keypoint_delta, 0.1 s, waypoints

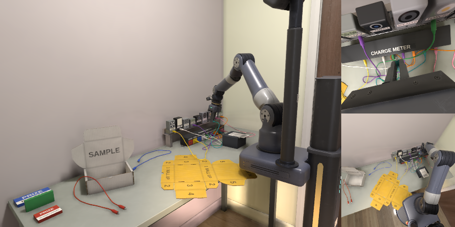R 282 412 1699, -18 97 14, 64 1 77, 10. Base. Camera 549, -1 20 98, 100 4 0

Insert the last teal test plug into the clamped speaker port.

R495517557508499513498499495 B500500501
